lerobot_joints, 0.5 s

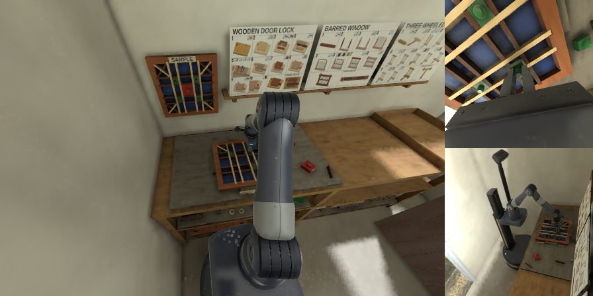R joints 10 53 74 -6 46 -82, 601 -117 95, 11 -10 -99, 96 -25 13, 14. Torso joints 545. Base. Head -8 48. Camera 20 142 769, 66 -10 -74, -15 -99 0
{"j1.pos": 10.4, "j2.pos": 53.1, "j3.pos": 73.7, "j4.pos": -6.1, "j5.pos": 46.0, "j6.pos": -81.7, "grip.pos": 13, "t1.pos": 544.8, "forward.pos": 0.0, "left.pos": 0.0, "turn_left.pos": 0.0, "pan.pos": -8.5, "tilt.pos": 47.9}

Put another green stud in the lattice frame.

{"j1.pos": 10.5, "j2.pos": 53.5, "j3.pos": 73.8, "j4.pos": -6.1, "j5.pos": 45.2, "j6.pos": -81.7, "grip.pos": 0, "t1.pos": 544.9, "forward.pos": 0.0, "left.pos": 0.0, "turn_left.pos": 0.0, "pan.pos": -8.5, "tilt.pos": 47.9}
